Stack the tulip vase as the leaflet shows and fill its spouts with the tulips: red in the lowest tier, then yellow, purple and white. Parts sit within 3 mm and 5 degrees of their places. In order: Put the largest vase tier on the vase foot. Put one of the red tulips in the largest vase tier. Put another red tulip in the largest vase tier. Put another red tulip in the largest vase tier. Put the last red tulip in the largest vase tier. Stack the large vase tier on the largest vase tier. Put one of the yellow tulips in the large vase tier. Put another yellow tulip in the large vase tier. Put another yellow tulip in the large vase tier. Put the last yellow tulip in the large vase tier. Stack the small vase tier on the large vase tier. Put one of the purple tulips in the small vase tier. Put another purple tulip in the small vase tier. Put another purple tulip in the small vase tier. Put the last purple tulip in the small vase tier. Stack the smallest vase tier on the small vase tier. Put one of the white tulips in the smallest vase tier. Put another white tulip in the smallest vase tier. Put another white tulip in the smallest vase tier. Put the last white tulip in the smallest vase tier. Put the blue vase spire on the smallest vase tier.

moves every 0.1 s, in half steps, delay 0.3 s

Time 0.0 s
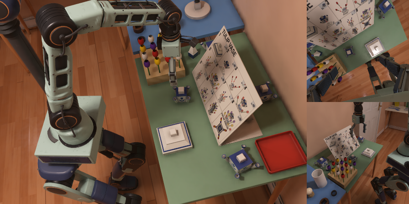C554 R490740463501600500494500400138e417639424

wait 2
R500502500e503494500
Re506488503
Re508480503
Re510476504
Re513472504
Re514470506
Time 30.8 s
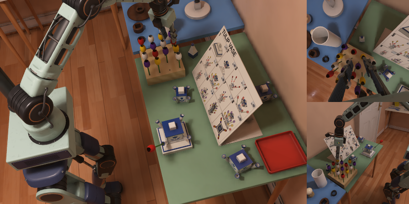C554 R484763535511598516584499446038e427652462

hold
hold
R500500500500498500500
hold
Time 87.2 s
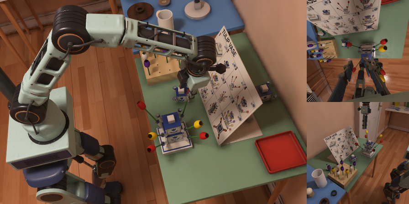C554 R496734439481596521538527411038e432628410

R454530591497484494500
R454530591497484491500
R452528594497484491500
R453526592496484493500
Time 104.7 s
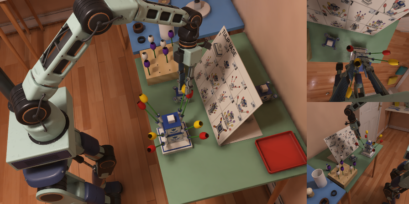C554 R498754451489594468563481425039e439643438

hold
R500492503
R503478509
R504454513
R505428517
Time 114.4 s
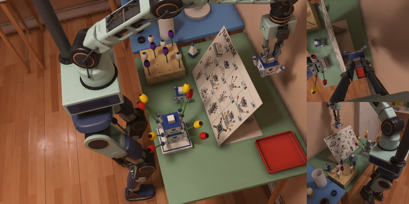C554 R572724456501600500597499522026e484641449

R422508428
R432524424500502503500
R441532421
R448526425
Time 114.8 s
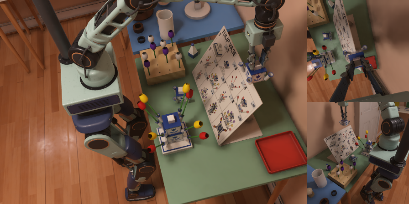C554 R557720443502600500597498522026e469628442

R461510446500500500500
R477494467
R489492486
hold
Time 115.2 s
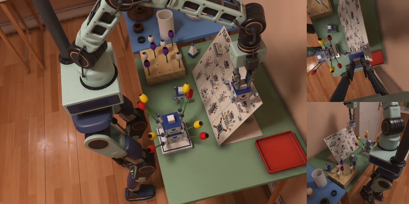C554 R545727427501600500598499522026e462624437

hold
hold
B497500500
B488503500
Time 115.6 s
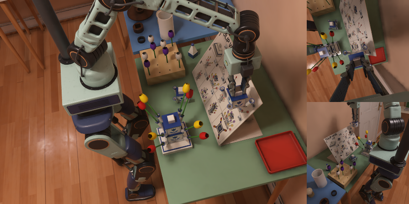C554 R543726424501600500598499522026e461624437

B475506500
B462510500
B453513500
B446515500
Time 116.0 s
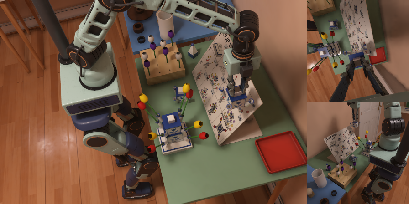C554 R540726424500600500598500522026e456624437

B441515500
B440515500
B441515500
B446514500
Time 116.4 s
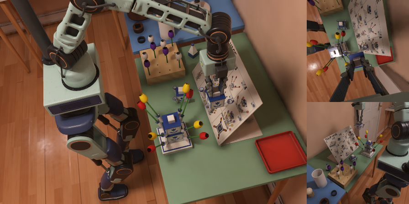C554 R514726426501600500598499522026e433624438

B453513500
B462510500
B475507500
B487503500
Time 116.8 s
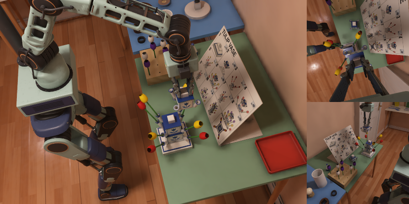C554 R489726427501600500598499522026e408624439

hold
hold
hold
hold
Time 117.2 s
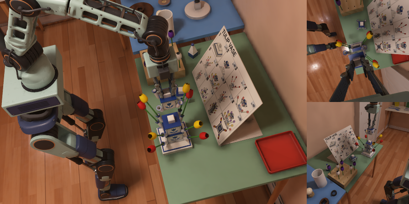C554 R482725427501600500598499522026e400624439

hold
hold
R500512500
R501528499
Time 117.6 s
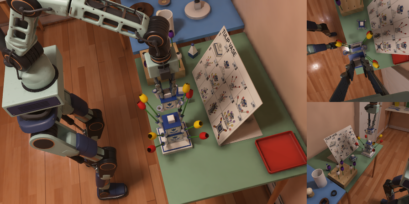C554 R482726427501600500598499522026e401624439

R500556497
R499574499
R500574500
R500558500
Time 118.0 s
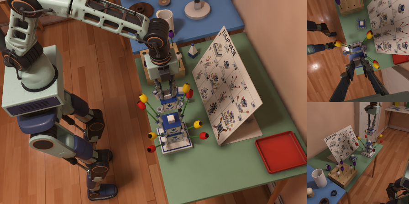C554 R483730427501600500598499522026e403626438

R500534500
R500512500
R499502501
hold
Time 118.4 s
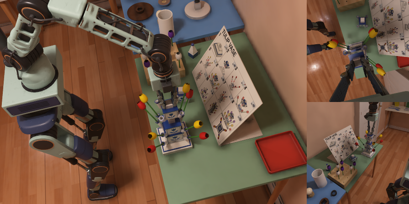C554 R482745427501600500598499522026e407629436

hold
hold
hold
R499504496
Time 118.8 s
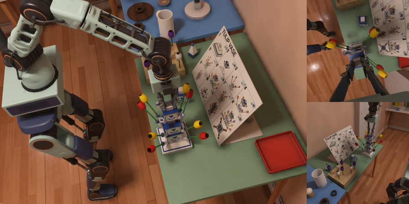C554 R482746427501600500598499522026e407630436

R500512492
R500520494500502500500
R500524497
R500524500
R500522500
R500516500
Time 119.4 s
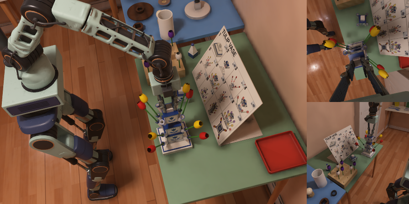C554 R482749426501600500598499521026e409631435

R500508500
R500502500
hold
hold
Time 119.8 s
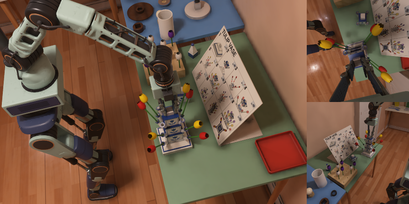C554 R482754426501600500598499521026e411633435

R500500500500500500515
hold
hold
hold
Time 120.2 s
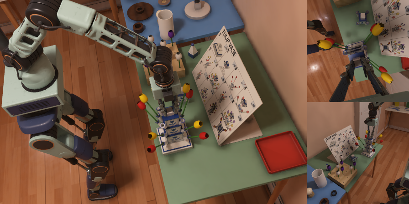C554 R482754426501600500598499521026e411633435

R500498500
R500486500
R500470503
R494452514500502500500
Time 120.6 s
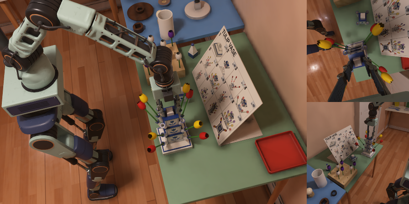C554 R482754426501600500598499521041e411633435

R487444532500506500500
R479448562500510500500
R470462584501514501497
R467484596501514501500
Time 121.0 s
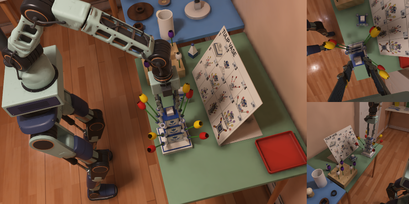C554 R481745429501600500598499519041e406628438

R467502598501512501500
R466518600501512501500
R467526598503512500500
R467530596503512500500
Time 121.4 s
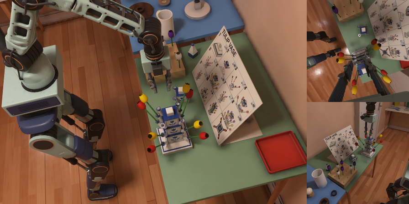C554 R474741451501600500600499508038e400622447

R469530594500512500500
R469534594500512500500
R469536594503514500500
R469540591503514500500
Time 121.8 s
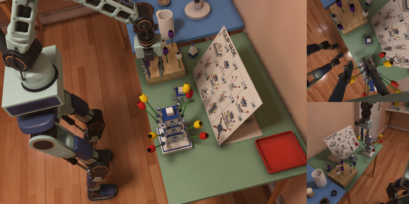C554 R467747472502600500600498499038e400620456

R467542590503514500500
R470546590501512501500
R473548584500512500500
R479548567501508499500
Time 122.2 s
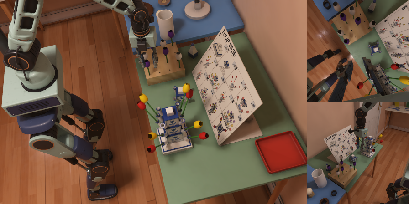C554 R461755490502600502599498489038e403622464

R484540546501506499500
R492524524
R497510511
hold
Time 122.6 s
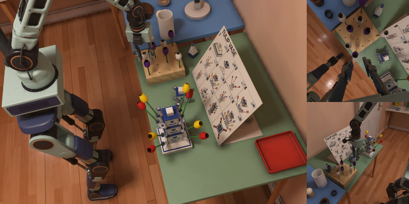C554 R456765505502600502598498483038e408626474

hold
R500500500
hold
hold
R500516503
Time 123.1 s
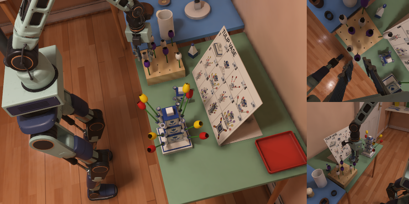C554 R455766506502600502598498482038e409627475

R500532506501498501500
R501550504
R501554501500500500500
R501538501
R501516501
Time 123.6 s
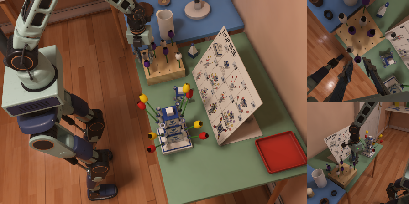C554 R456774507501600503599499483038e413631477

hold
hold
R499500499500500500484
hold
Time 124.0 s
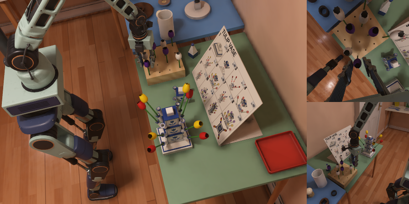C554 R456778507502600502599499483038e416634478

R500500500
hold
R500498500
R500486500
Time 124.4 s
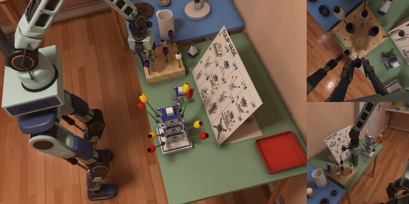C554 R456778507502600502599499483027e416634478

R500468500
R500444500
R500426497
R500418483503504500500
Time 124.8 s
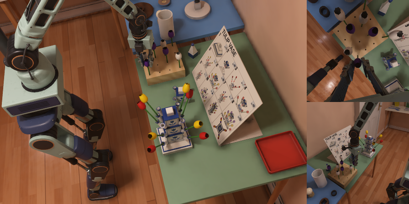C554 R456774507502600502599499483027e414632477

R502418465504508501500
R505424442507514502500
R506430425508518500500
R506434414510520499500
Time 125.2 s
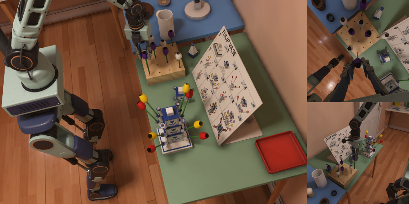C554 R456755502502600505598499479027e403623470

R506438411510522499500
R507446410510522502500
R509450405510522502500
R509456403510520499500
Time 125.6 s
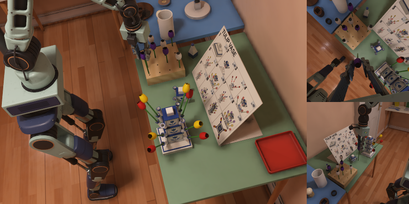C554 R457743486505599511594499466027e390615460

R509458400510520499500
R509460400510522499500
R508460401508522500500
R508458401507520499500
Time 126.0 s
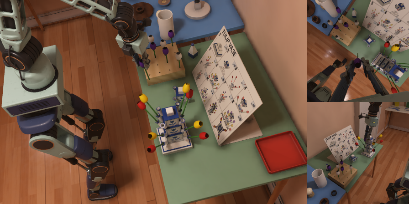C554 R459733464507598518587502452027e382613454

R506460400509520497500
R508464395510520499500
R509470394510520499500
R512480394510522499500
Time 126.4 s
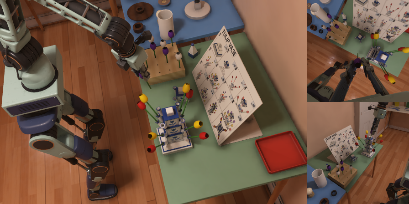C554 R460723440512596524578506437027e379612450

R512492394510522499500
R516508393510522499500
R520520403510520499500
R520532423507514499500
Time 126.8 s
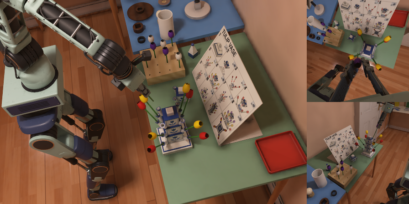C554 R462719419516594529568510427027e383615441

R518536449501510499500
R512526475
R506512492
hold
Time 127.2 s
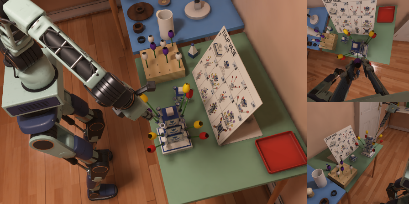C554 R466725403520593532560515421027e390622430

hold
hold
hold
hold
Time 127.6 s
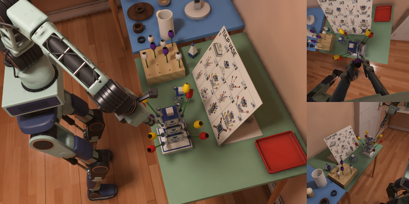C554 R467727402521593531559513421027e391622429

R499512504501500499500
R500524508
R503534511
R507538513
R508538514
R507536513
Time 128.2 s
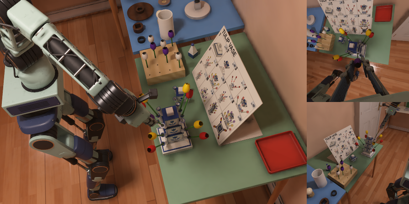C554 R467731403521592532559514421027e392623428

R505524509
R503512503
R501504501
hold
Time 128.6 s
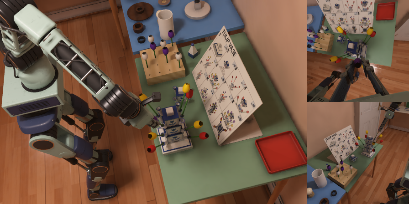C554 R468738406521592532559514421027e394625427

hold
hold
R500500500500500500516
hold
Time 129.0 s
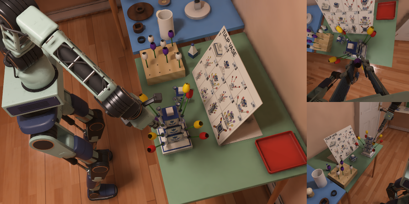C554 R469739406521592532559514421027e395625427

hold
hold
hold
hold
R497492497
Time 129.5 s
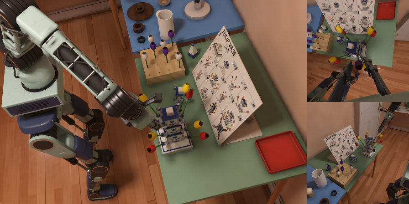C554 R469739406521592532559514421043e395625427

R494480494
R490462490
R487446490500498500500
R486436511501494499500
R486434546501488496500
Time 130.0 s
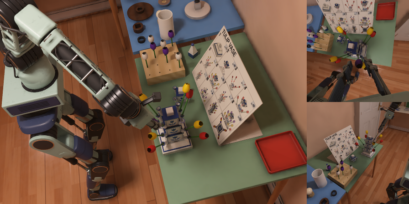C554 R467734405521592532559514421043e393624428

R490450579503482494495
R497474600503480494500
R501500605501480496500
R506518608503480494500
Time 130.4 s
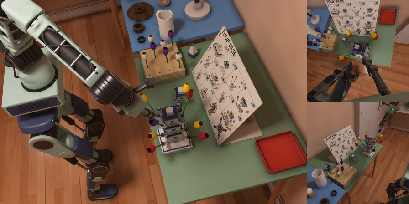C554 R465721413521592534566512426043e386618435

R508532603503482494500
R509538599503482494500
R509542602503482494500
R511544598503482494500
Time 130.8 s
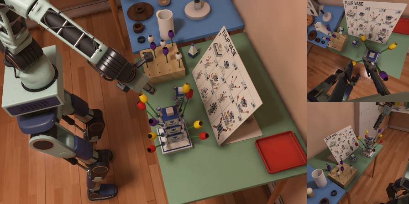C554 R466726439520590539578510438038e384616441

R512546599503482494500
R511546598503484494500
R511546598502482493500
R510546596502482493500
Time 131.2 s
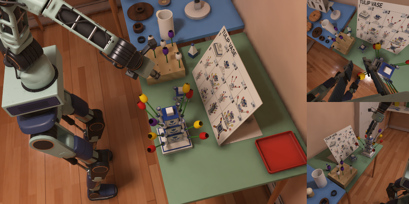C554 R468734458518589542585508448038e389617443

R511546598503482494500
R511546598503482494500
R511546598502482493500
R511548598502480493500
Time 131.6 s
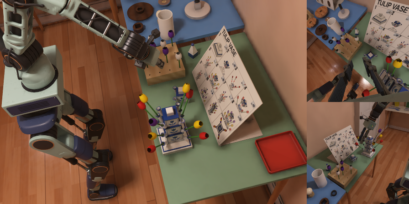C554 R471745482515587546592505461038e398621444

R511550595502480493500
R512552591503482494500
R510548582503484494500
R507542565503490494500
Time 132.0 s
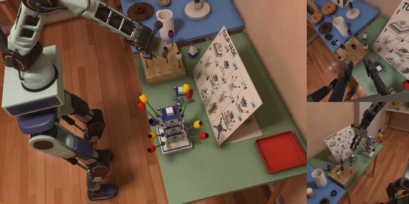C554 R473756503511586549597501476038e410629447

R506528541501494496500
R502514520
R503504506
hold
